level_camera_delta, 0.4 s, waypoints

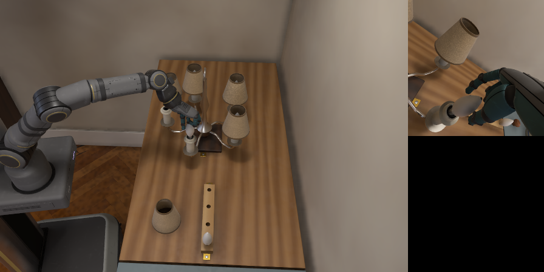R -43 927 851, 1 100 2, 93 0 -37, 13, tips -2 21 105, 27 56 105, 5 38 56. Base. Camera 1165, 0 76 65, 100 -1 0

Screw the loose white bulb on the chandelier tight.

R500500500500500500487t511513500i494485497m500500501 B500500500
